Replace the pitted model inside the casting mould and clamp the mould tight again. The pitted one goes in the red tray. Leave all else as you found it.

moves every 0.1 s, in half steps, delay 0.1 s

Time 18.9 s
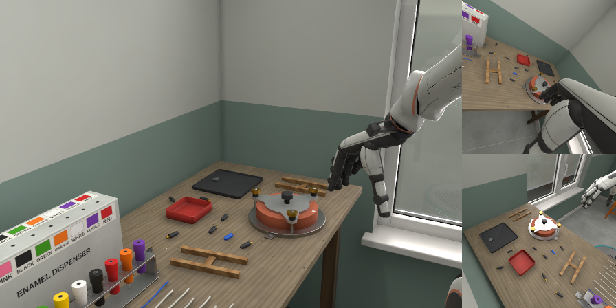C518 R572603483501600501454500589136t521485675i530648677m506649678r482650673l460647646e584503359

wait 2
Ri501500500m501500500r500485502l500497502
Ri503500500m502500500r501441491l502469509
Rm503500500r502416458l509424494
Ri503501500r503428424l511413455
Rr501466433l506444432
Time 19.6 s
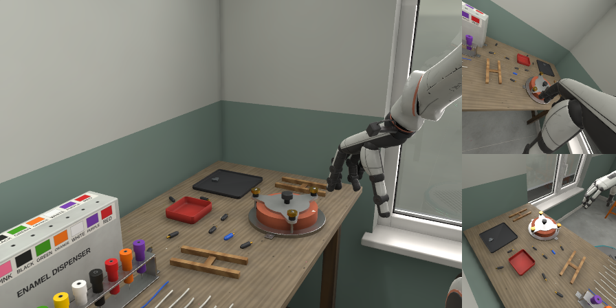C518 R572603483501600501454500589136t521485675i533648677m508649678r484575648l466590651e584503359

Rr501493463l502483451
Rr501500491l501500480
Rr501500497l501502494
B501498501
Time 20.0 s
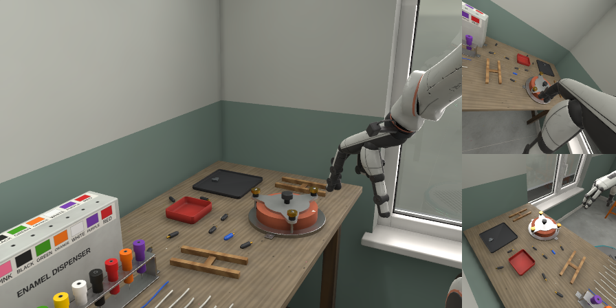C518 R572603483501600501454500589136t521484675i534648677m509649678r485557595l469554590e584503359

Rl500501496 B502494503
B505488506
R503500501 B508482509
B510476512
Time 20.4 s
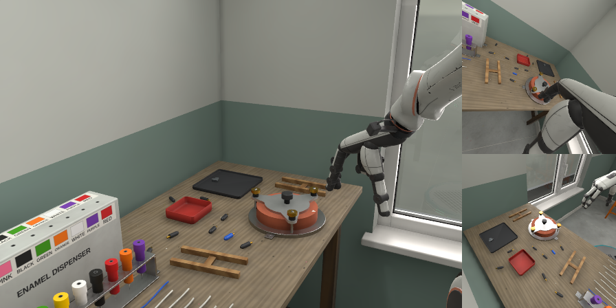C518 R573602485501600501453500588136t521484675i534648677m509649678r486557594l469555585e587503363

B512470515
B515464518
B518459520
B520455522
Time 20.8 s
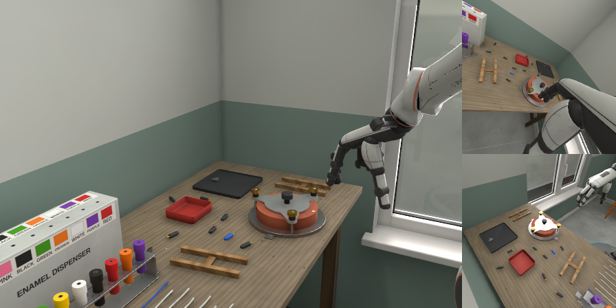C518 R576603496501600501449500586136t521484675i534648677m509649678r486557594l469555585e597503375

B521451524
B523447527
B525444529
B526441530
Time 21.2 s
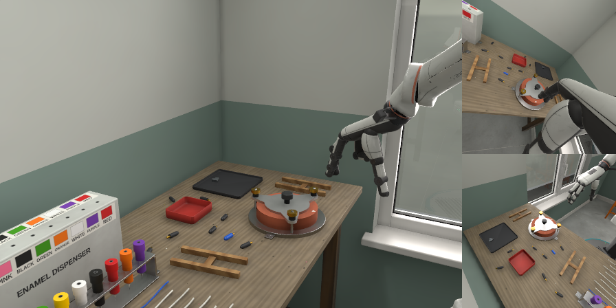C518 R580603511501600501444500583136t521484675i534648677m509649678r486557594l469555585e607503389

B527438531
B528436532
B529434534
B530433534
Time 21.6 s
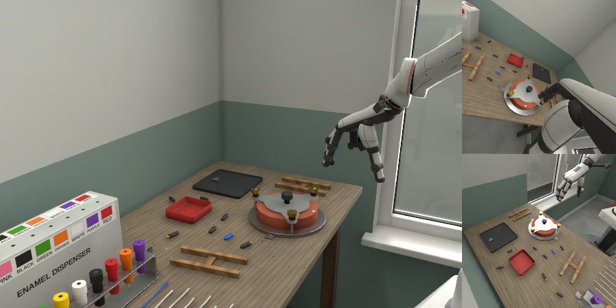C518 R582603532501600501436500577136t521484675i534648677m509649678r486557594l469555585e621503413

B530433534
B530432534
B529434533
B529436533
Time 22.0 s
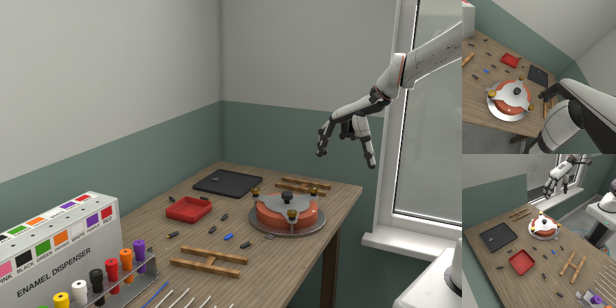C518 R583603558501600501428500569136t521484675i534648677m509649678r486557594l469555585e637503448

B528437532
B527439531
B525442529
B524446527
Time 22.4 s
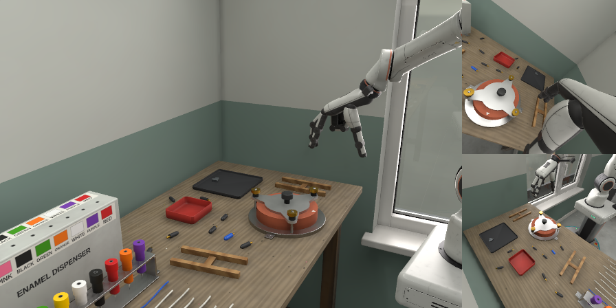C518 R582603580500600501421500562136t521484675i534648677m509649678r486557594l469555585e645503475

B522449526
B520453524
B518457522
B516463518
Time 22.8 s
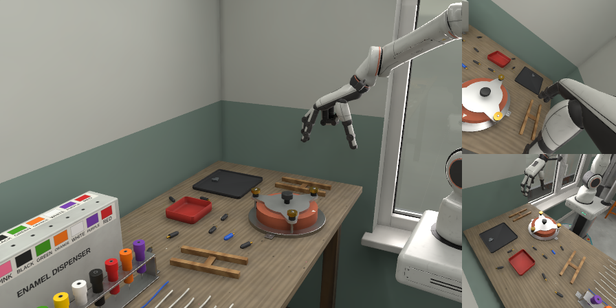C518 R579603595500600501417500556136t521484675i534648677m509649678r486557594l469555585e649503492

B514468516
B511474513
B508479511
B506485508
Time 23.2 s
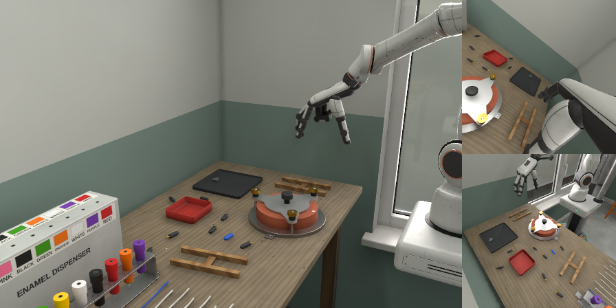C518 R577603606500600501415500552136t521484675i534648677m509649678r486557594l469555585e652503506

R501498497 B504491504
hold
hold
R499494494500502500500t500501500i500499500m500499500
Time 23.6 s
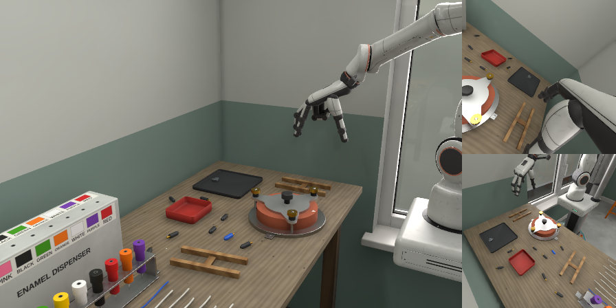C518 R576603609500600501414500551136t521484675i534648677m509649678r486557594l469555585e652503511

R497492490500504500500t500506502i500493501m500493500
R496490486500506500500t500511501i500488500m500488500
R494488482500506500500t500515501i500493499m500488500
R494486482500506500500t500512500m500488500
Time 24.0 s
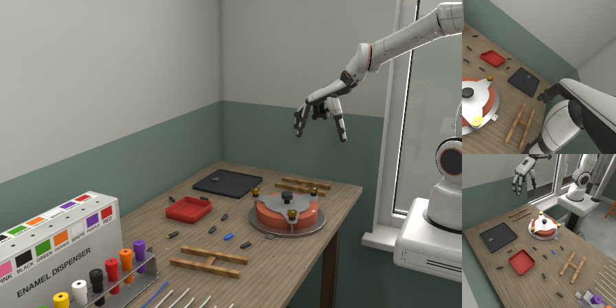C518 R575601607500600501416500554124t521493677i534636680m509640678r486557594l469555585e654503508

R494486482500506500500t500510500i500495499m500488500
R492486479500508500500t500512500i500489500m500488500
R491484477500508500500t500512500i500488500m500488500
R491482477500508500500t500511500i500489500m500488500
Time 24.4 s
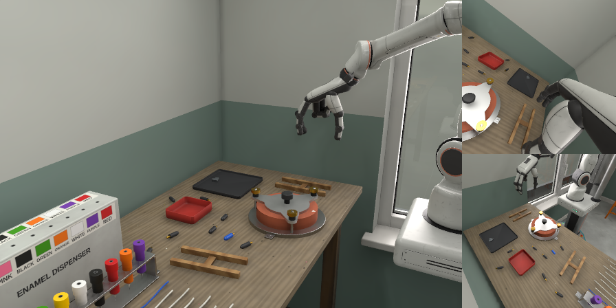C518 R574598602500600501419500558097t522508677i533627678m509625678r486557594l469555585e657504504

R491482477500510500500t500510500i500489500m500488500
R490482476500510500500t500509500i500488500m500488500
R490482476500508500500t500509500i500488500m500488500
R492482475499508498500t500509500i500488500m500488500
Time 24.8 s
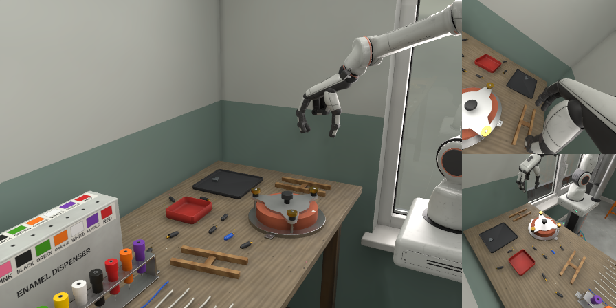C518 R571594597500600501423499564070t521520677i533613678m509610678r486557594l469555585e662504500

R492482475499510498500t500509500i500488500m500494500
R490482476500510500500t500509500i500495500m500495500
R490482476498508501500t500503500i500495500m500497500
R491482477498508501500t501509498i500494499m500493498r500501499l501500498
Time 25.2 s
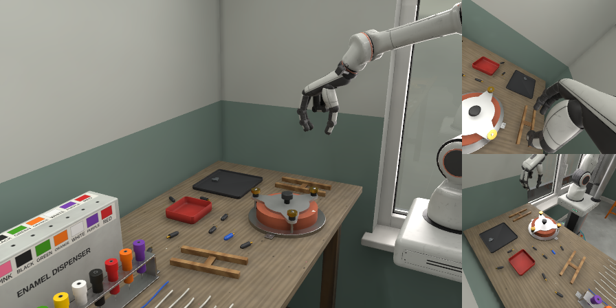C518 R570591593500600501428500569050t521530677i533601678m509601678r486557594l469555585e665505498

R491482477500510500500t500501500i500497500m500498500r500501500l501500500
R490484476500510500500t500507499i500497499m500497499l501500499
R490482476500508500500t501519496i499491498m500492498r500500497l500501497
R490482476499508498500t500502500i500499500m500499500r500499500l500501500
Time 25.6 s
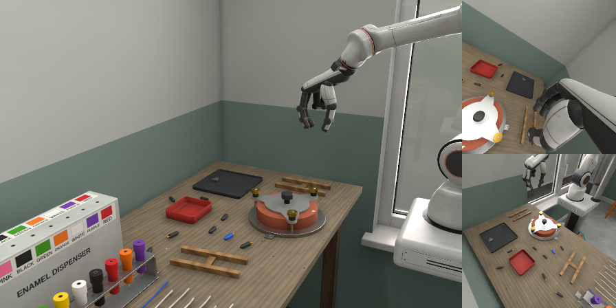C518 R567587587500600501433499575039t522536676i533596677m509596677r486557593l470555584e670506497

R491482477499510498500t499495501i500504501m500504501r500500501l500500501
R491482477500510500500
R490482476500508500500
R491484477498508501500
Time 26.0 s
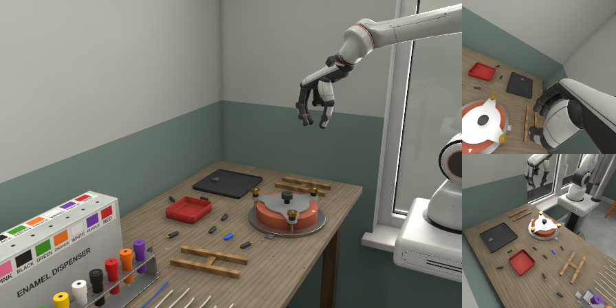C518 R565583581500600501439499579041t521536676i533598678m509598677r486557594l470556584e673507498

R492486479497508499500
R493486481499508498500
R492486482500506500500
R493488483500506500500
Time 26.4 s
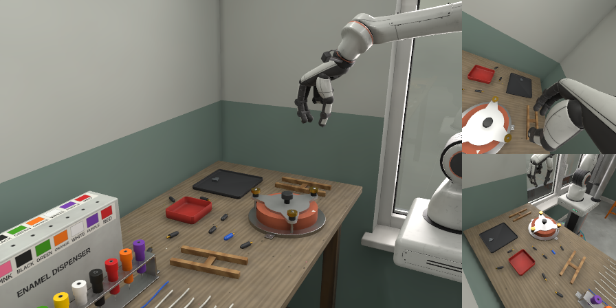C518 R563580577500600501444500583042t521535676i533598678m509598678r486557594l470556584e675507500

R495490484500506500500
R495490487498504501500
R496490489498504501500
R497492490499504498500
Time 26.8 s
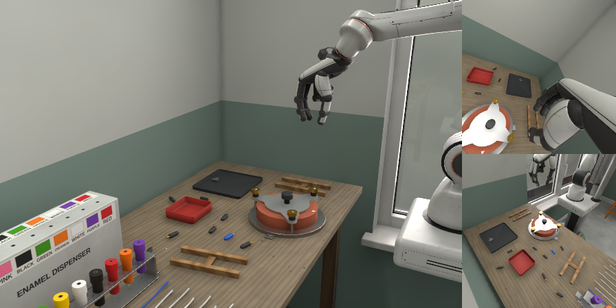C518 R562577574499600500447499585042t521535676i533598678m509598678r486557594l470556584e676507501

R498494492
hold
hold
hold
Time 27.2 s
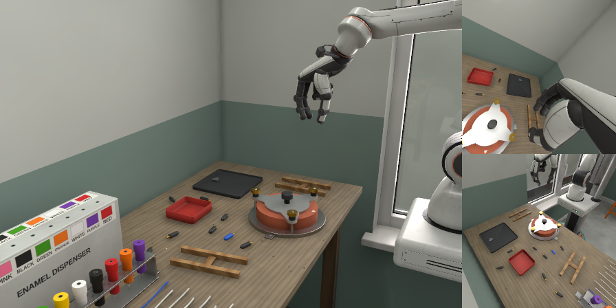C518 R562577572500600500449500586042t521535676i533598678m509598678r486557594l470556584e676507502

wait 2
R500508500e500508500
R500520500e500520500
R500534500e500534500
R501546502e500542500
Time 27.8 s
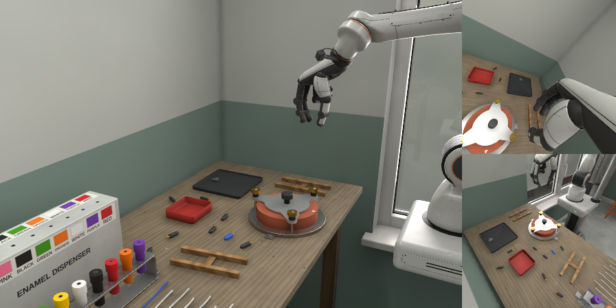C518 R561581572500600500449500586042t521535676i533598678m509598678r486557594l470556584e676511502

R501556502e500544500
R500548500e500542500
R500540500e502542499
R502540499e502544499
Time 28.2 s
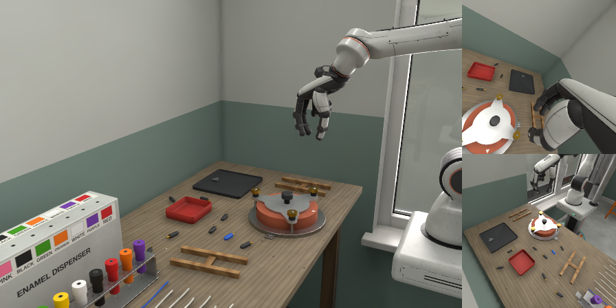C518 R561592572500600500449500586042t521535676i533598678m509598678r486557594l470556584e676520502

R503542501e502544499
R501540502e500542500
R501540502e500542500
R500542500e500542500
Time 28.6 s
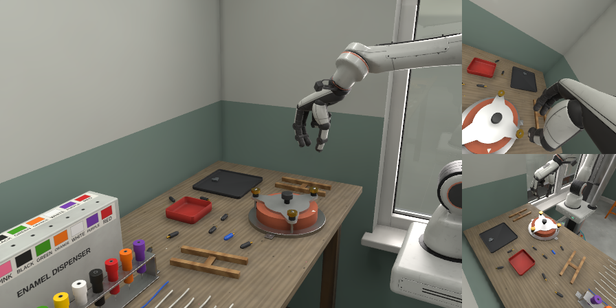C518 R562601572500600500449500586042t521535676i533598678m509598678r486557594l470556584e676530502

R500542500e500542500
R500532500e500542500
R500520500e502534499
hold
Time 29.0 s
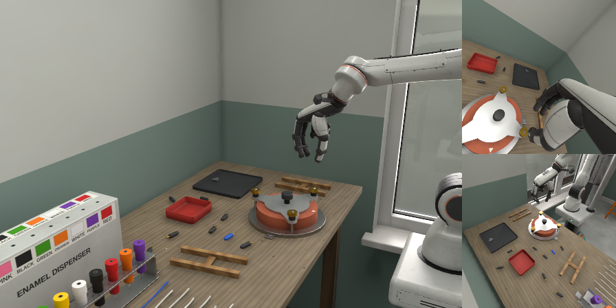C518 R561608572500600500449500586042t521535676i533598678m509598678r486557594l470556584e676538502

hold
hold
hold
hold
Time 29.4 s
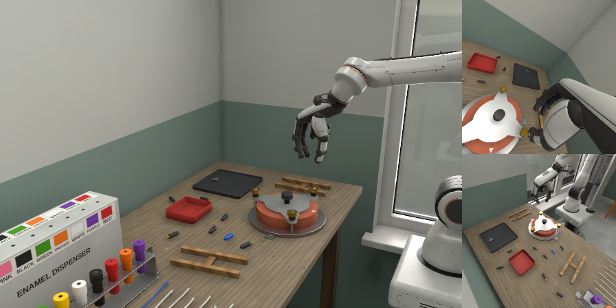C518 R561608572500600500449500586042t521535676i533598678m509598678r486557594l470556584e676539502

R501484502
R498470501
R484478500
R465502500
R443528498
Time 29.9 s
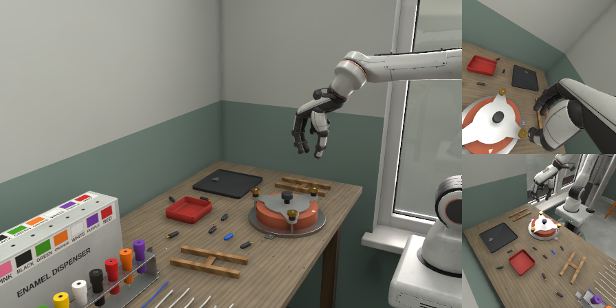C518 R559604572500600500449500586042t521535676i533598678m509598678r486557594l470556584e673538504

R426542500500498500500
R418552499
R414556499499498503500
R416556498
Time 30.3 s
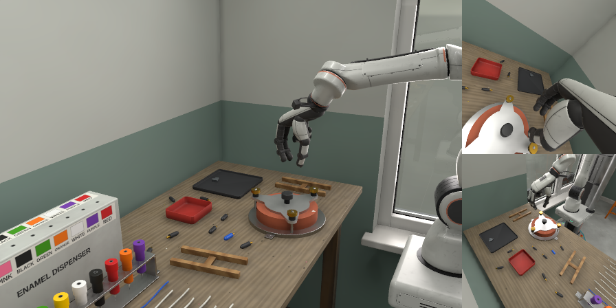C518 R543614572501600500448501585042t521535676i533598678m509598678r486557594l470556584e657534512

R422554497502498503500
R432548498502498503500
R446540499
R463528501499498503500
